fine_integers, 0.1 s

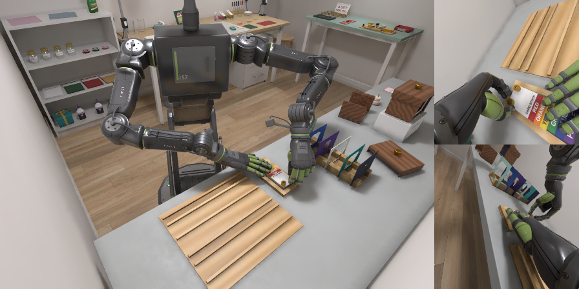R 406 136 -21, 4 23 -97, 13 96 24, 30, tips 56 104 75, 27 144 97, 4 153 102, -18 144 98, -39 121 88. L 500 285 39, -1 0 -100, -99 15 1, 21, tips 15 -28 125, 23 -65 125, 6 -64 125, -10 -40 66, -22 -39 59. Base. Camera 1058 -84 683, -76 14 -63, 18 98 1
40588,13646,-2090,2037,30855,3715,2979,5575,10369,7468,2714,14387,9657,437,15308,10217,-1764,14435,9849,-3943,12060,8822,50037,28540,3881,20442,-23711,-65,2113,1528,-2837,12462,2337,-6454,12550,622,-6445,12478,-996,-4034,6571,-2158,-3938,5938,0,0,0

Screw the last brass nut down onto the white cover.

40575,13420,-2648,2090,31000,3199,1479,5585,10412,7495,2720,14374,9672,415,14520,10933,-1764,14535,9449,-3998,12290,8504,50289,27758,5141,20446,-23714,-60,2110,1514,-2858,12459,2358,-6374,12556,625,-6453,12475,-1000,-4008,6565,-2135,-3940,5940,4,-1,-3
